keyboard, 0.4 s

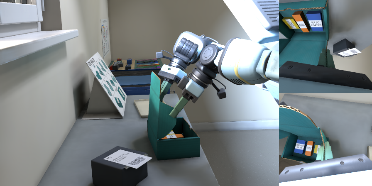R 64 308 1219, -53 81 -24, -45 -3 89, 2. L 96 306 994, -59 80 8, -16 -2 -99, 2. Base. Camera 1282, -1 23 97, 100 4 0

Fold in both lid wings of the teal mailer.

R> d19 f12 s11 k5 e18 j9 x2 L> d15 f14 w17 i2 q18 j10 x2
